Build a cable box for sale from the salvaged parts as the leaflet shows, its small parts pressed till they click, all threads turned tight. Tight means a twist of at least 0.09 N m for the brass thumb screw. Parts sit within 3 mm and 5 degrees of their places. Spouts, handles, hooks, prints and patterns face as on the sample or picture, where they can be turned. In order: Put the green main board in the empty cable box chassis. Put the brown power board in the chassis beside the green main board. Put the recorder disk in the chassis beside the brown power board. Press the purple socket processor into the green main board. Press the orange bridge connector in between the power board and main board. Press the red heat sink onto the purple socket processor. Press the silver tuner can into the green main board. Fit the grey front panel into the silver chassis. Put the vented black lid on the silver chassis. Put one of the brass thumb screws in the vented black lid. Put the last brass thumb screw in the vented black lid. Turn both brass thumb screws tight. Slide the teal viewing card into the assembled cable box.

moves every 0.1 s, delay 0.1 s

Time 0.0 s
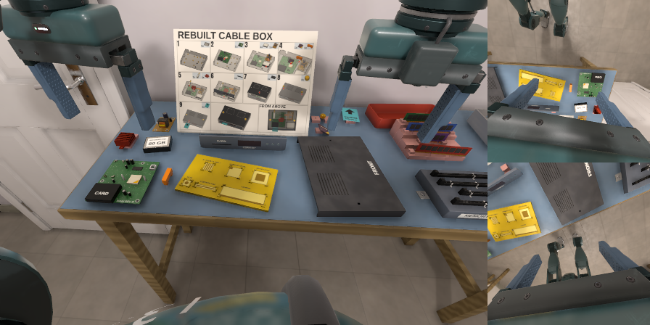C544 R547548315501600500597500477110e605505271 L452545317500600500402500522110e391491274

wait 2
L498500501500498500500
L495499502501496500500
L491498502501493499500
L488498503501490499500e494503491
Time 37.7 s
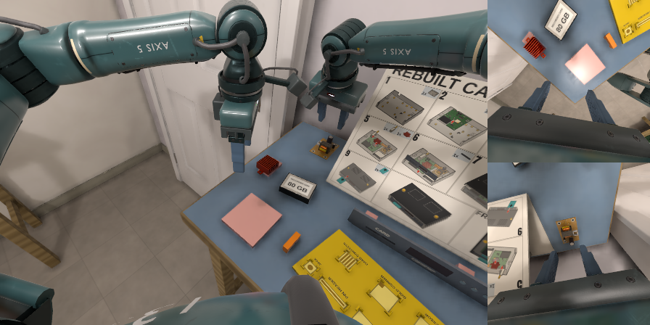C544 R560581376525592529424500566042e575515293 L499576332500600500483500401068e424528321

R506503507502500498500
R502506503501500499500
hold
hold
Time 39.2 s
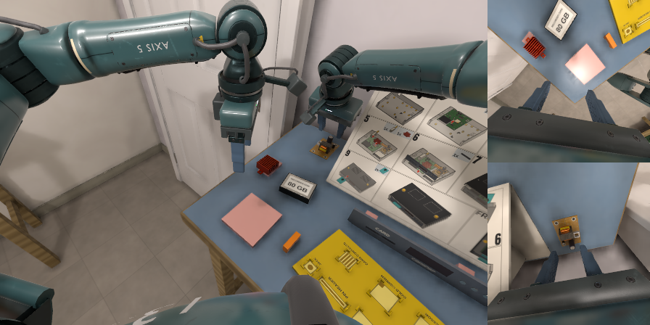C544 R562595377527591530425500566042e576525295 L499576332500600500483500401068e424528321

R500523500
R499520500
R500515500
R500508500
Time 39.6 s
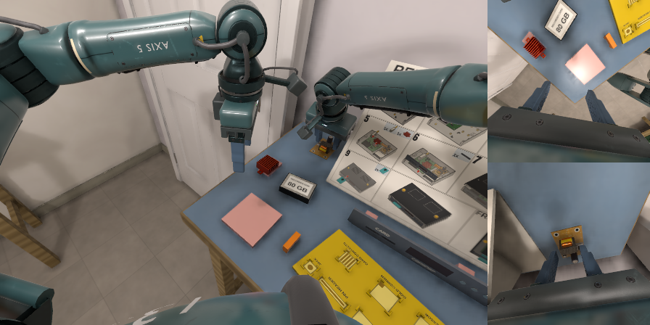C544 R562605377527591530425500566042e575530296 L499576332500600500483500401068e424528321

hold
hold
R500500500500500501477
hold
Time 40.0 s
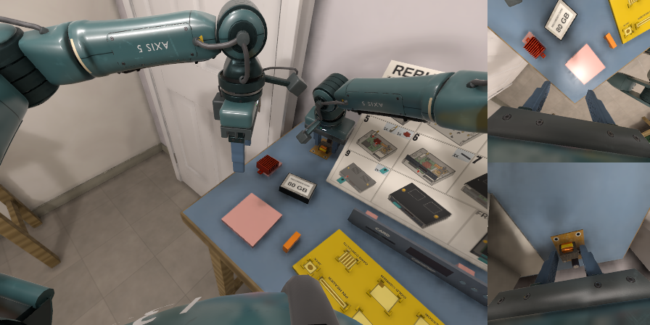C544 R562606378527591530425500566039e575531296 L499576332500600500483500401068e424528321

hold
hold
hold
hold
R496496503
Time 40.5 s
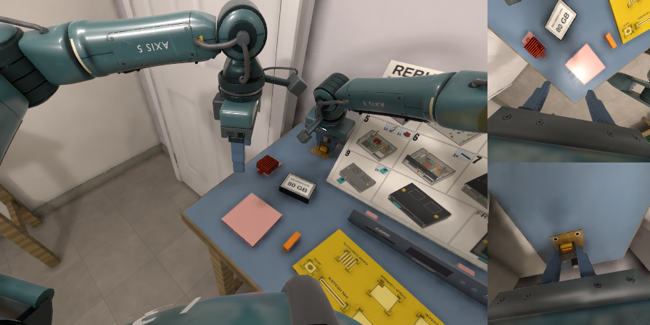C544 R562606378526592530425499566029e575531296 L499576332500600500483500401068e424528321

R492491506
R491481508
R493471507
R496455504
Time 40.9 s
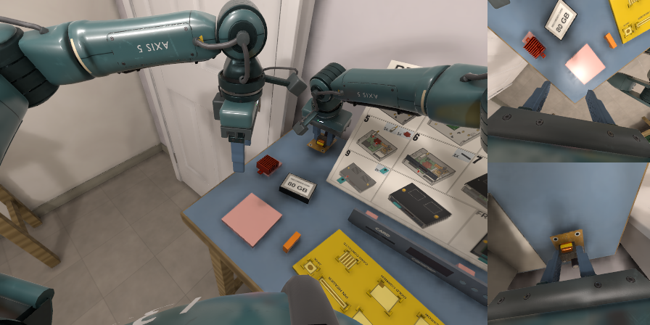C544 R558598380526592530425500566029e571529297 L499576332500600500483500401068e424528321

R499442500501500499500
R501437495501499499500
R501440489500496500500
R498454477499488500500
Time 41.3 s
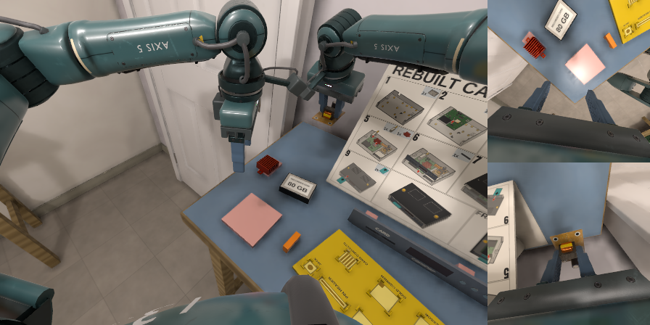C544 R558572378526591532423500564029e574515293 L499576332500600500483500401068e424528321

R493469464500481500500
R493479455500477500500e540468468
R496486447500476500500e544475463
R504492443500478499500e547485460 L503501501500501500500
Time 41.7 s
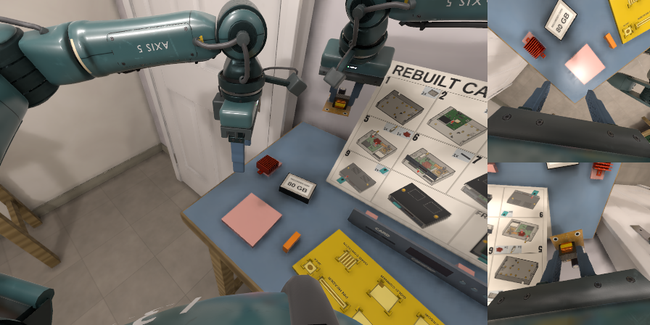C544 R556562359515591539407500536029e592501279 L499576332500600500483500401068e424528321

R518493444500484500500e547492456 L513506504500506500500
R531492448499492500500 L526512507500511500500
R539492451499497500500 L539522509500514500500
R542492453 L549530511500516500500
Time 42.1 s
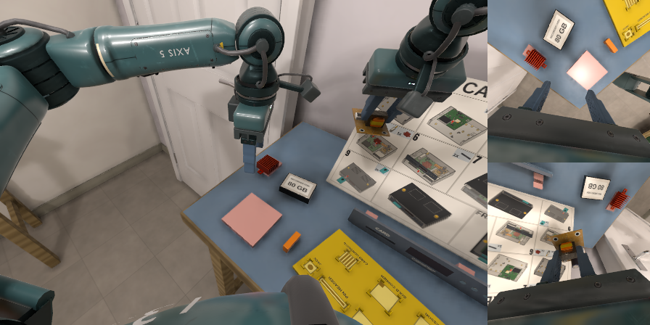C544 R567558336509591541402500521029e612500258 L510581335500600500469500405068e435531324

R543492453 L554531510500516500500
R541495456e530517448 L552528508501514499500
R534503463 L540529506501511499500
R525511474 L526530504501507499500
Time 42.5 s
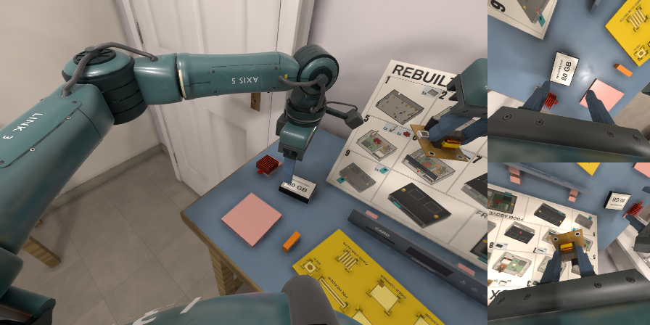C544 R583556317508591541402500521029e625507236 L531595338500600499450499414068e456538324

R513517487 L512526503
R504517496 L503519501500501500500
L500509501
hold
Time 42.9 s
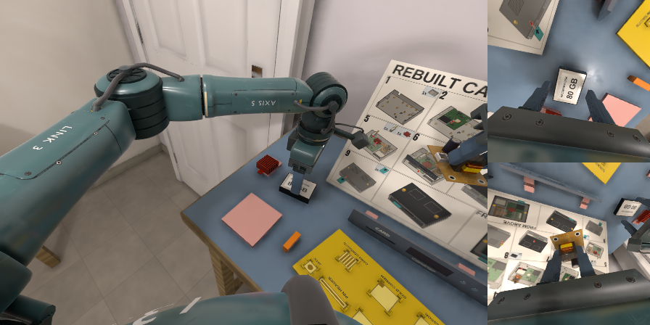C544 R587562314509591540402500521029e628512233 L534603339500600500447500415068e460542324

R500500500
hold
hold
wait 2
L498507500
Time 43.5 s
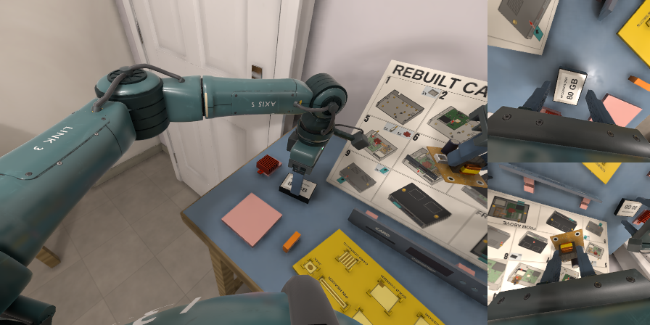C544 R587562314509591540402500521029e628512233 L534603339500600500447500415068e460542324

L496514501
L497515501501501500500
L499511501
L500506500500500501500
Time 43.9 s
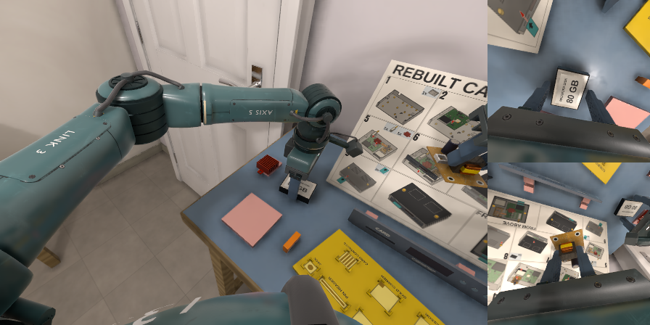C544 R587562314509591540402500521029e628512233 L533608339500600501446501416068e459545324

hold
hold
L500500500500500500477
hold
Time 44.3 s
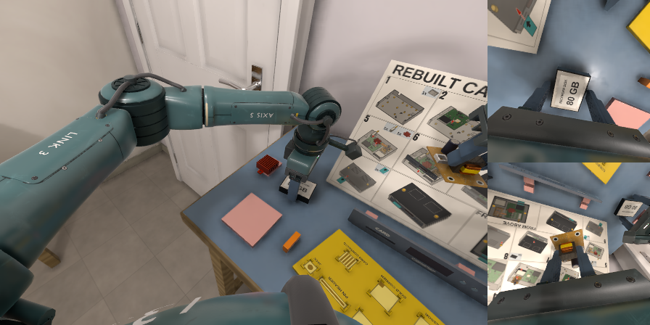C544 R587562314509591540402500521029e628512233 L533609339499600500447500415064e460545324

hold
hold
hold
hold
L497484497
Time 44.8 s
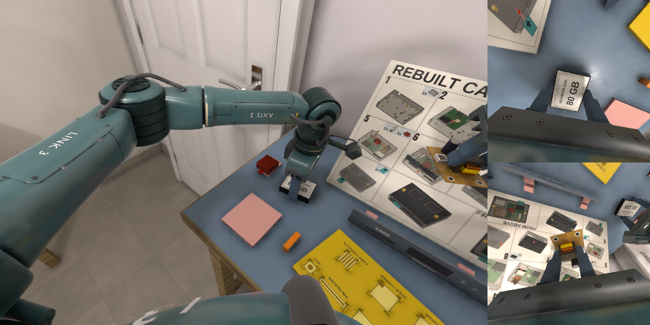C544 R587562314509591540402500521029e628512233 L533609339499600500447500415055e460545324

L493468493500499499500
L480462484500497499500
L469464475499495500500
L469465476499494500500
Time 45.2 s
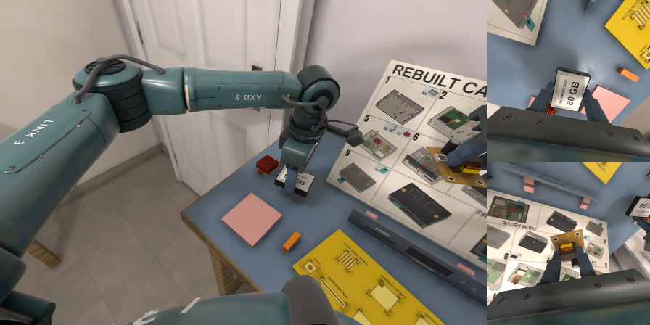C544 R587562314509591540402500521029e628512233 L525594332500600500450501413055e449538325

L474469482500495500500
L483481490500497501500
L491494495499498501500
hold
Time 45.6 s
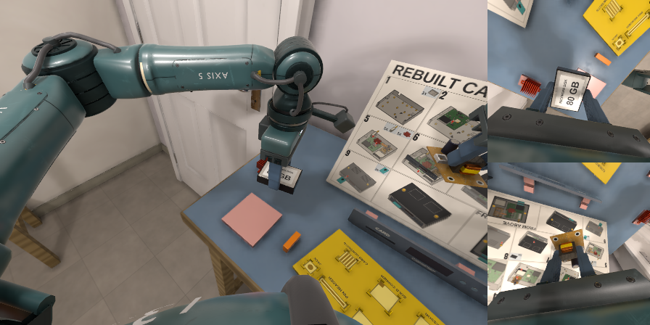C544 R587562314509591540402500521029e628512233 L517586327500600500455500411055e441533325

hold
hold
B500499499
B499496497
B497492494
